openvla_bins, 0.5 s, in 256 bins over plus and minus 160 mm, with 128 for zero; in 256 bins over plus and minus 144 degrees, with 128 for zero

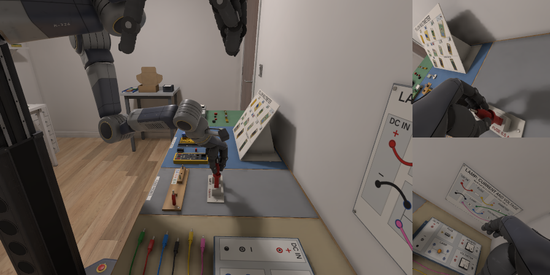R -31 -104 235, 0 93 38, 99 4 -11, 96, tips 15 -12 123, 21 106 124, 4 106 125, -13 107 122, -28 104 102. L 36 105 727, 0 93 37, -65 28 -71, 10, tips 16 -35 124, 23 -60 125, 6 -59 125, -10 -41 61, -21 -39 56. Base. Camera 482, 0 -93 -38

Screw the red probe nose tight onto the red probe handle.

128 128 128 128 128 128 255 128 128 128 128 128 128 128 128 128 128 128 128 128 128 128 127 128 129 128 175 147 0 127 131 129 128 126 128 128 126 128 127 127 126 128 128 127 128 128 128
